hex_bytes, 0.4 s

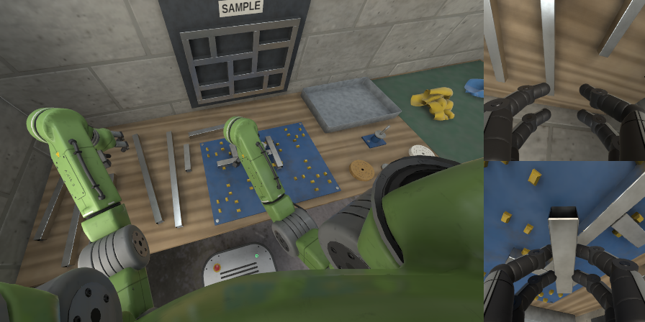R 56 614 394, 23 93 30, -80 0 60, 19, tips 18 -17 146, 18 18 146, -18 17 146, -18 -18 146. L -457 522 359, -23 89 39, -86 0 -51, 35, tips 18 25 146, 18 -25 146, -18 -25 146, -18 25 146. Base. Camera 687, 0 86 51, 100 -1 0

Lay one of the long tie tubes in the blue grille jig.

4786779A096C803B6AF6C8008008008008008008008008008008008008007FC7FF800800800B96800800800800800800800800800800800800800800800
